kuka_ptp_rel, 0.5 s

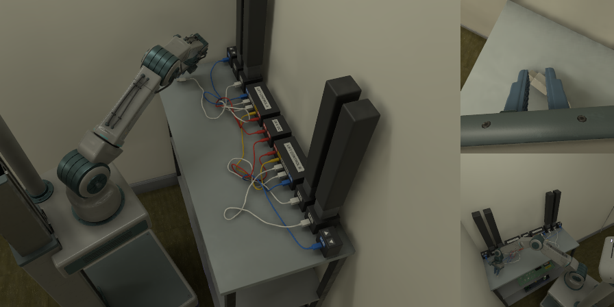R joints -14 60 26 67 10 50 -82, 612 406 49, -13 49 -86, 97 22 -2, 19. Torso joints 545. Base. Camera -1 -788 1168, 37 50 -78, 81 -59 0

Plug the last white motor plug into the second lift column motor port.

PTP_REL {A1 -8.09, A2 13.52, A3 0.54, A4 -31.95, A5 -12.96, A6 30.76, A7 -24.78}
